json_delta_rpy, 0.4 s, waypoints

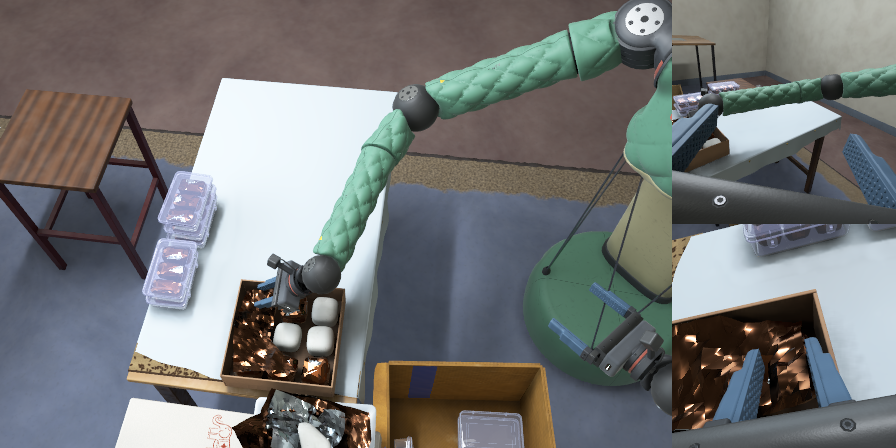R 1056 -420 818, 54 -51 -67, -68 -73 1, 37. L 675 122 1173, 7 -100 -7, -99 -6 -13, 110. Camera 1296 302 2294, -29 -45 -85, -80 60 -4

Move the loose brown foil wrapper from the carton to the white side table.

{"right": {"position": {"x": -0.1, "y": -0.9, "z": -2.5}, "rotation": {"roll": 0.2, "pitch": -0.2, "yaw": -0.3}, "grip": 0.28}, "left": {"position": {"x": -0.1, "y": 0.1, "z": 0.2}}}
